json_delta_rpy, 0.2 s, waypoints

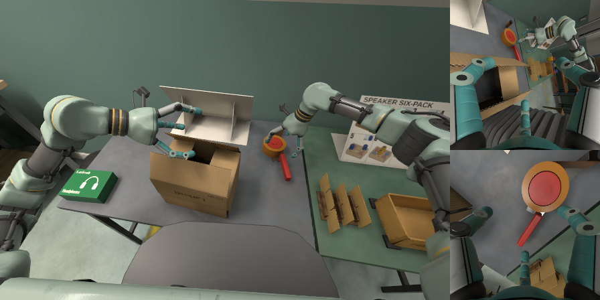R 612 -211 140, 6 18 -98, 5 -98 -18, 118, tips 0 -67 147, 58 33 147, -58 34 147. L 449 123 348, 38 -80 -47, 20 -43 88, 111, tips 0 64 146, 55 -31 147, -55 -32 147. Base. Head 3 50. Camera 103 4 687, 64 3 -77, 5 -100 0

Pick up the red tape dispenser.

{"right": {"position": {"x": 8.2, "y": -6.5, "z": -9.7}, "rotation": {"roll": -0.3, "pitch": 2.4, "yaw": -5.5}, "thumb": {"thumb_x": 0.0, "thumb_y": -0.2, "thumb_z": 0.0}, "index": {"index_x": 0.3, "index_y": 0.1, "index_z": -0.1}, "middle": {"middle_x": -0.3, "middle_y": 0.2, "middle_z": -0.1}}, "left": {"position": {"x": 0.1, "y": 0.2, "z": -0.1}, "rotation": {"roll": 0.1, "pitch": 0.0, "yaw": 0.0}, "thumb": {"thumb_x": 0.0, "thumb_y": 0.1, "thumb_z": 0.0}, "index": {"index_x": 0.3, "index_y": -0.2, "index_z": 0.0}, "middle": {"middle_x": -0.3, "middle_y": -0.6, "middle_z": 0.2}}, "base": {"forward": -0.1, "left": 0.1, "turn_left": 0.0}}
